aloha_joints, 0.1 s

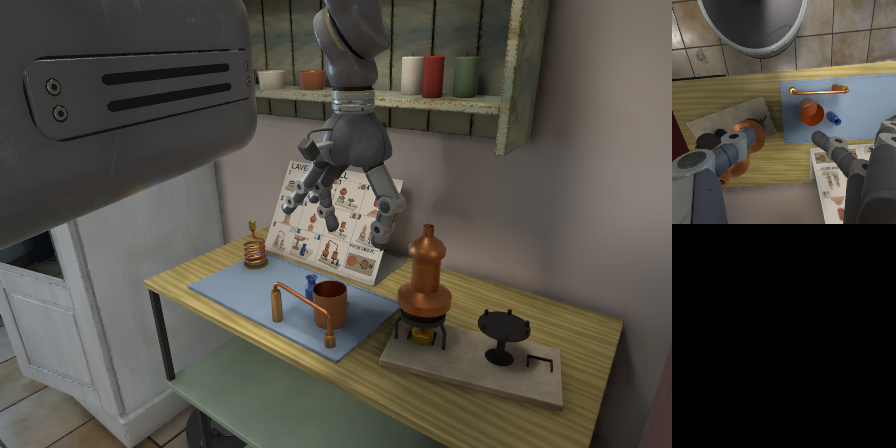R joints 4 45 0 117 -6 20 -73, 521 -30 220, 0 0 -100, 42 91 0, 75, tips 0 -50 175, 30 123 159, 0 48 178, -30 125 157. Torso joints 894. Base. Camera -84 -228 484, 87 33 -38, 34 -94 -2
[0.073, 0.793, 0.008, 2.039, -0.109, 0.353, -1.271, 0.49, 0.000, -0.050, 0.175, 0.030, 0.123, 0.159, 0.000, 0.048, 0.178, -0.030, 0.125, 0.157, 0.894, 0.000, 0.000, 0.000]

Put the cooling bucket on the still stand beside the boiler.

[-0.055, 0.885, -0.042, 1.931, 0.004, 0.373, -1.137, 0.50, 0.000, -0.051, 0.175, 0.030, 0.125, 0.156, 0.000, 0.048, 0.178, -0.030, 0.124, 0.157, 0.893, 0.000, 0.000, 0.000]
